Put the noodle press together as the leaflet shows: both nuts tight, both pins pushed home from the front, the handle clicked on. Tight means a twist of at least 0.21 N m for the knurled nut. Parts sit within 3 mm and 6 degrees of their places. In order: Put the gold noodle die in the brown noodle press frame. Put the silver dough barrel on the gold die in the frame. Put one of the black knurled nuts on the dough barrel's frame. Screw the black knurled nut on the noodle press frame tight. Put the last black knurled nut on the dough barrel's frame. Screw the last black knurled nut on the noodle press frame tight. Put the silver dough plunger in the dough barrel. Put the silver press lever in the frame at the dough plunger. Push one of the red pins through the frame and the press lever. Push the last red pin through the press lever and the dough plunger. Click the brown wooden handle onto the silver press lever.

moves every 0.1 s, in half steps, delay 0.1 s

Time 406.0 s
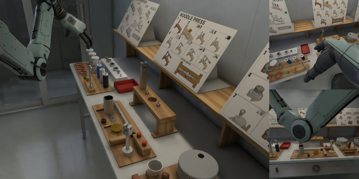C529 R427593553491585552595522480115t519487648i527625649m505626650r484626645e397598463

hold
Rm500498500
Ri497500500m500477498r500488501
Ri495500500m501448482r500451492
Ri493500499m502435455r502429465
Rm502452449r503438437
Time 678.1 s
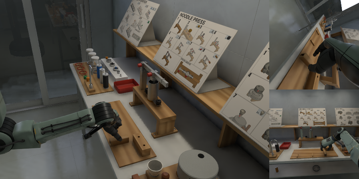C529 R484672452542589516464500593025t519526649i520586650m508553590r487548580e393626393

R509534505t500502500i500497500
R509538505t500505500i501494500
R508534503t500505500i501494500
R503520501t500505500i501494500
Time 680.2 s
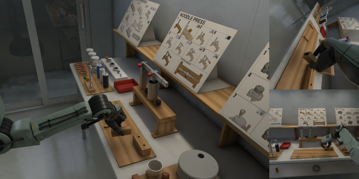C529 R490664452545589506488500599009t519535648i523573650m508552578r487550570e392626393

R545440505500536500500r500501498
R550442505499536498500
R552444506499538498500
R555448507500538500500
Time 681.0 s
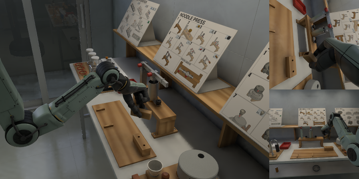C529 R512640453540589480545500589009t520535649i523573650m508553577r487551567e410624401

R563458517500538500500
R564460519500538500500
R564462519499536498500
R565464520499536498500
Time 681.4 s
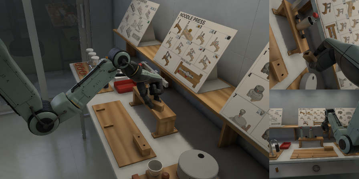C529 R526631456533589469569500573009t520535649i523573650m508553577r487551567e425619411

R566466522499536498500
R564468527499536498500t506528490i503474489m500501499r500501500
R558472530499534498500
R537480532500526500500
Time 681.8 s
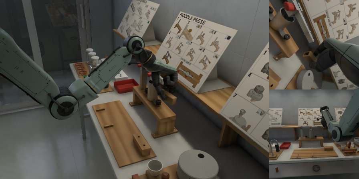C529 R540623460523589461586500550009t520535649i522573650m508554576r487551567e439610423

R516488532500516500500
R504494520
R499498507
Rt502527491
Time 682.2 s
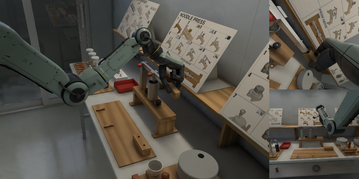C529 R546620466517589458593500538010t523535648i521574650m508554576r487552567e446603430

hold
hold
hold
R499500503498494501500t501527491
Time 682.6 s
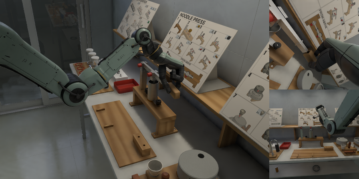C529 R546620466517589458592500538010t523535648i521573650m508554576r487552567e446603430

R500500504496488502500
R502500504495488504500
R500500504495490504500
R500500506
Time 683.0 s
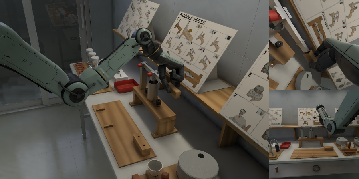C529 R546620467519588457589503545010t523535648i521573650m508554576r487552567e446603430

R498500505500496500500
R496500506t500527490
R496500506
R497500508
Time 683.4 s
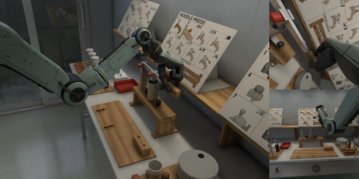C529 R545620469520588457588503547010t522535648i521574650m508554576r487552567e446603430

R496500510
hold
hold
hold
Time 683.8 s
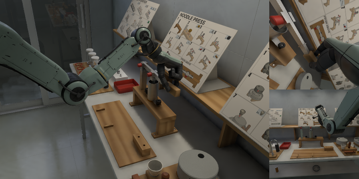C529 R545620470520588457588503547010t520535648i521574650m508554576r487552567e446603431

hold
R505500487
R511500476
R507500482
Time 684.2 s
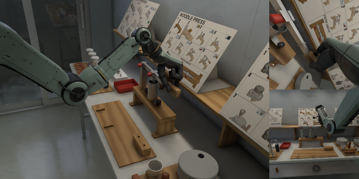C529 R545620468520588457588503547010t520535648i521574650m508554576r487552567e446603431

R501500493
hold
R500498500
R500498500500502500500
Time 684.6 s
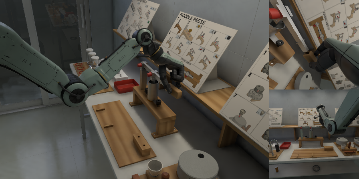C529 R546620467520588457588503547010t520535648i521574650m508554576r487552567e446603429

R498498501501506497500
R495498504505510496500
R492498506505512496500
R492498506504512494500
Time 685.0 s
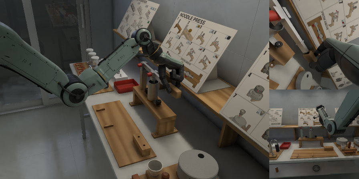C529 R545620467519589458591501542010t520535648i521574650m508554576r487552567e446604430

hold
R497500503
R498500505
R498500505
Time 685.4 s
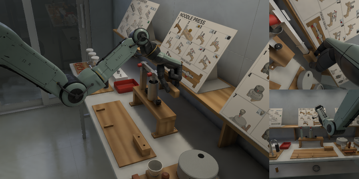C529 R544620468519589458592498539010t520535648i521574650m508554576r487552567e444604430

R495498509
R494498511
R497500508
hold
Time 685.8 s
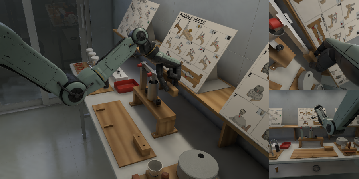C529 R543620470519589458592498539010t520535648i521574650m508554576r487552567e444604431

hold
hold
R498498510
R493500518
R489500524
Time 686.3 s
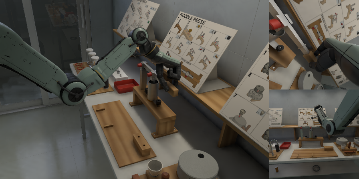C529 R543620471519589458592498539010t520535648i521574650m508554576r487552567e444604432

R489500526
R490500524
R493500518
R495498513
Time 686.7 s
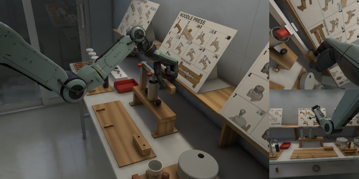C529 R541620476519589458592498539010t520535648i521574650m508554576r487552567e443603435

R497498508
R496500506
R497500508
hold
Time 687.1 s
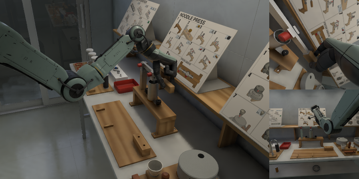C529 R540620478519589458592498538010t520535648i521574650m508554576r487552567e443602436

hold
R502498499
R505496496
R505496496
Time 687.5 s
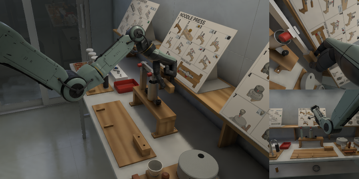C529 R541620478519589458592498539010t520535648i521574650m508554576r487552567e443602436

R503498497
hold
hold
hold
